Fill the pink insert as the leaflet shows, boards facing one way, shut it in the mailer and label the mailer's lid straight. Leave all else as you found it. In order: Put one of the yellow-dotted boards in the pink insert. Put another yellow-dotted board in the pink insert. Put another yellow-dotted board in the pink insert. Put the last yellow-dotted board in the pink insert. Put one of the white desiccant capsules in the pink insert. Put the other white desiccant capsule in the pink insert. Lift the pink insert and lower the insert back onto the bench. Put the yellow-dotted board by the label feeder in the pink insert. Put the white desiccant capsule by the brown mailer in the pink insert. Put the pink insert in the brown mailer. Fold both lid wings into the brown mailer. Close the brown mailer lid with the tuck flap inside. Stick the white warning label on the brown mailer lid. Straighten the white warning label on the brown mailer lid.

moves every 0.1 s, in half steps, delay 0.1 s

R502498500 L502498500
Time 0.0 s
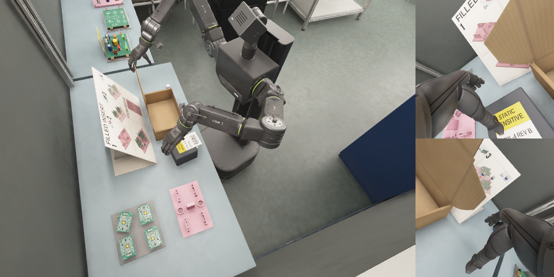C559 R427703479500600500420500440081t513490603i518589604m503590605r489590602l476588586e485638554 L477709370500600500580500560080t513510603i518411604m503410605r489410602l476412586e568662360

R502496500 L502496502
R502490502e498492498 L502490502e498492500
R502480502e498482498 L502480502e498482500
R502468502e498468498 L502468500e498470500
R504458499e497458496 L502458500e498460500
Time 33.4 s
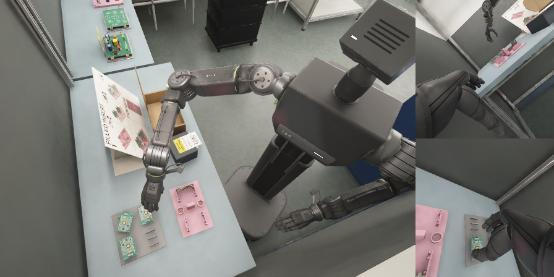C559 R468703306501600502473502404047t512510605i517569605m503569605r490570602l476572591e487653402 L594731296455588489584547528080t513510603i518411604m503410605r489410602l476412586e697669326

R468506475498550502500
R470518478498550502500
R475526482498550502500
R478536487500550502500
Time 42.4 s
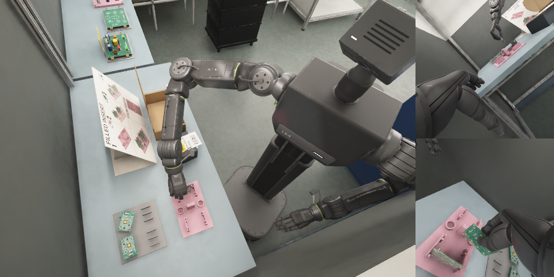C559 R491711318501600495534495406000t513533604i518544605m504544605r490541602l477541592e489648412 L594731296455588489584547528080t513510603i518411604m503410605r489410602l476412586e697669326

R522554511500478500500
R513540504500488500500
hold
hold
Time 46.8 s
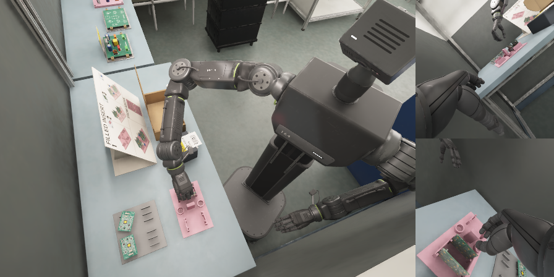C559 R493712318503600494548493413014t513526604i518553606m504552605r490553602l477555591e487648410 L592730295454588488584547528080t513510603i518411604m503410605r489410602l476412586e695669325

B539489500
B531491500
hold
hold
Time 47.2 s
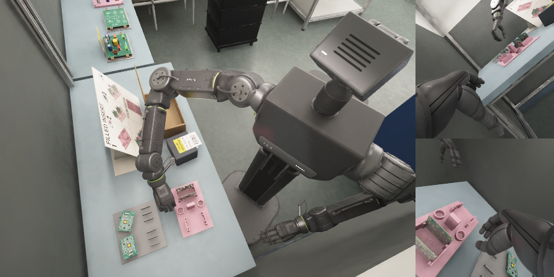C559 R478714308505600495548493412014t513526604i518553606m504552605r490553602l477555591e474649401 L577731284455589489584546528080t513510603i518411604m503410605r489410602l476412586e682669316

hold
hold
R495504495500500500500
R491506491
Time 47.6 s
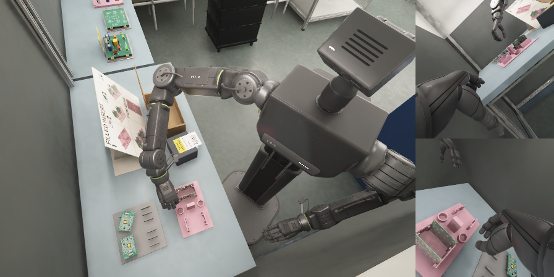C559 R481713310504600494548493413014t513526604i518553606m504552605r490553602l477555591e473648401 L580730287454588488584547528080t513510603i518411604m503410605r489410602l476412586e682669316

hold
hold
hold
R487470482500516500500t500497500i500502499m500503500r500503500l500503500
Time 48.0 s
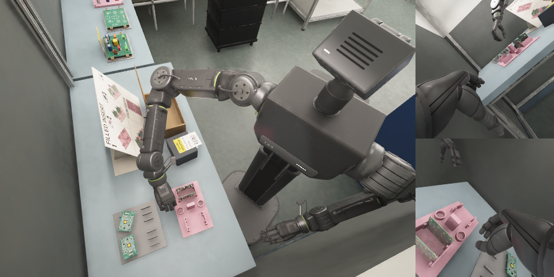C559 R479714309504600494548493413014t513526604i518553606m504552605r490553602l477555591e473649400 L578731286455588489584547528080t513510603i518411604m503410605r489410602l476412586e681669316

R465446457502532500500t500491500i500508499m500509500r500509500l500508500
R448426437502546500500t500486500i500514500m500514500r500513500l500513500
R445418430502550500500t500486500i500514500m500514500
R445416432502552500500r500509500
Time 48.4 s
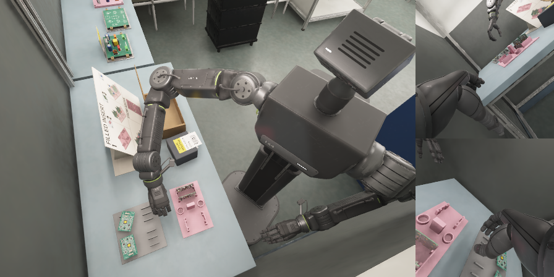C559 R474706303503600495533494406033t513517604i518563605m504563605r490563602l477565592e472648398 L579731286455588489584547528080t513510603i518411604m503410605r489410602l476412586e681669316

R445418434502552500500i500504500l500504500
R447424435502552502500l500503500
R448432437500552502500
R450444441500552502500
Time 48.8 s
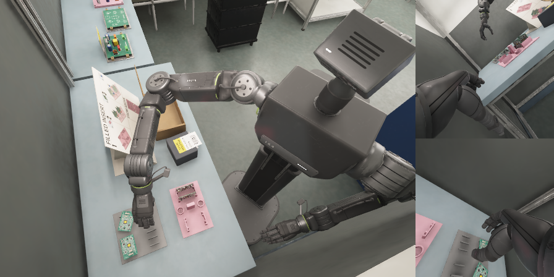C559 R465693292502600496504496400047t513510604i518569605m504569605r490569602l477571592e470647391 L579731286455588488584547528080t513510603i518411604m503410605r489410602l476412586e681669316

R453456445500552500500
R457472448502552500500
R460488452502552500500
R465504455502552502500
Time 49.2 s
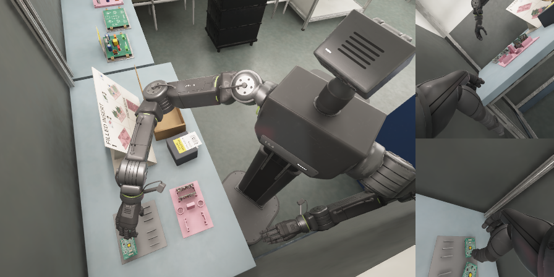C559 R456686282502600496472497404047t513509604i518569605m504569605r490569602l477571592e468649380 L579731286455588489584547528080t513510603i518411604m503410605r489410602l476412586e681669316

R468518461502552502500
R472534466502552502500
R475550469502552502500
R478568475502552502500
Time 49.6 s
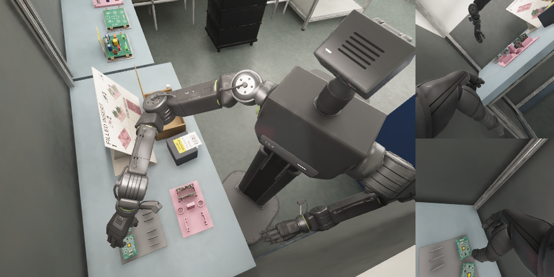C559 R451689276501600497448498415047t513509604i518569605m504569605r490569602l477571592e469652373 L579731286455588489584547528080t513510603i518411604m503410605r489410602l476412586e681669316

R480582479502552502500
R483592482502552502500e527540449
R485596482502552502500
R487600484504552501500
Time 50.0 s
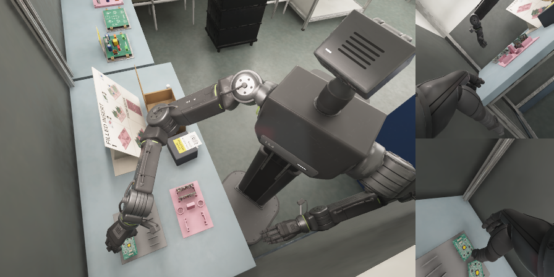C559 R447702272500600498425499433047t513509604i518569605m504569605r490569602l477571592e473658365 L579731286455588489584547528080t513510603i518411604m503410605r489410602l476412586e681669316

R487604484504550501500
R490608487502544502500
R493608491502534502500
R497580496
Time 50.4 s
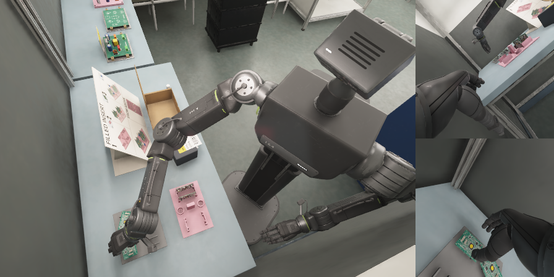C559 R444721269500600500409500458047t513509604i518569605m504569605r490569602l477571592e480666353 L579731286455588489584547528080t513510603i518411604m503410605r489410602l476412586e681669316

R500546500
hold
R501506504500502500500
hold
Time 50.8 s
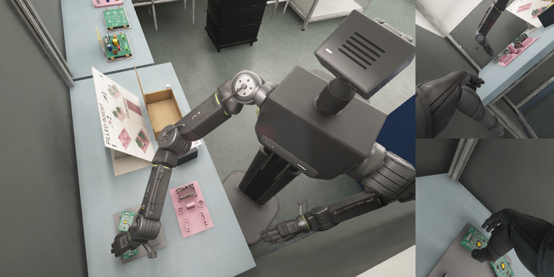C559 R444726268500600500408500462047t513509604i518569605m504569605r490569602l477571592e483668350 L579731286455588489584547528080t513510603i518411604m503410605r489410602l476412586e681669316

hold
hold
R500516502
R499532504
R499542504
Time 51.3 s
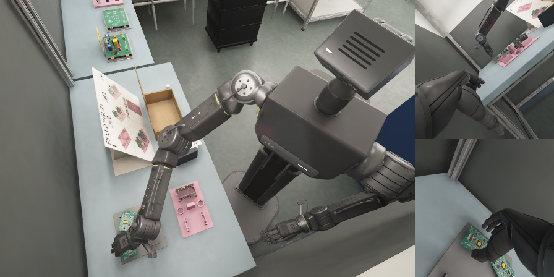C559 R444727268500600500407500462047t513509604i518569605m504569605r490569602l477571592e483668350 L579731286455588489584547528080t513510603i518411604m503410605r489410602l476412586e681669316

R498540502
R498530500
R496522501
R498516500
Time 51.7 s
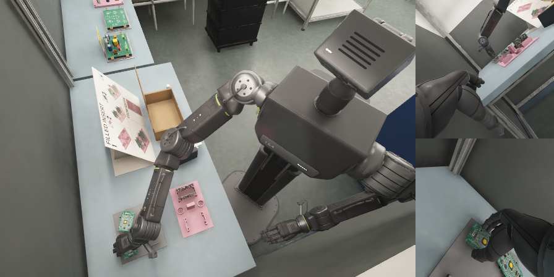C559 R444734269500600501407501462047t513509604i518569605m504569605r490569602l477571592e485670348 L579731286455588489584547528080t513510603i518411604m503410605r489410602l476412586e681669316

R498514500
hold
hold
hold
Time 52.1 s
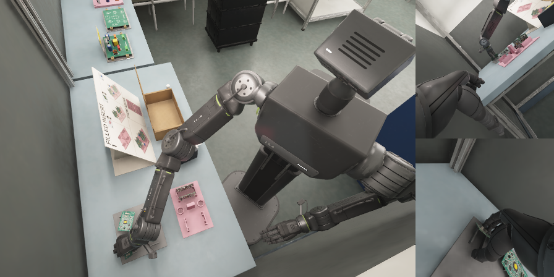C559 R443736268500600500407500462047t513509604i518569605m504569605r490569602l477571592e486670347 L579731286455588489584547528080t513510603i518411604m503410605r489410602l476412586e681669316

R500500502
hold
hold
hold
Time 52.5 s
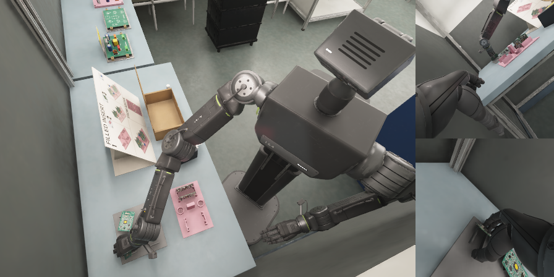C559 R443737268500600500407500462047t513509604i518569605m504569605r490569602l477571592e486670347 L579731286455588489584547528080t513510603i518411604m503410605r489410602l476412586e681669316

R500498500498500500500t500503500i500498500m500499500r500498500l500498500
Rt500508500i500493500m500493500r500493500l500492500
R498496498t500513500i500488500m500489500r500488500l500488500
R496496499t500512500i500488500m500488500r500488500l500488500
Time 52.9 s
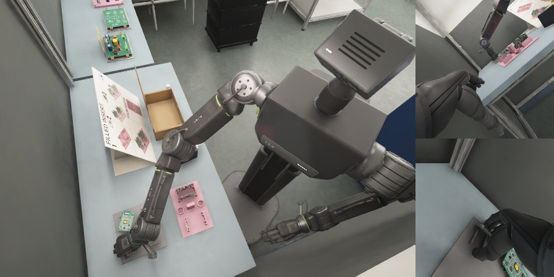C559 R443736268500600500407500462040t513514604i518566605m504566605r490565602l477566592e486671347 L579731286455588489584547528080t513510603i518411604m503410605r489410602l476412586e681669316

R494496499t500510500i500503500m500502500r500491500
R494496499t500499500i499500500m500502500r500499500l499500500
R494496499t501505499i499495499m500498500r500498499l499500500
R494498499l500499500
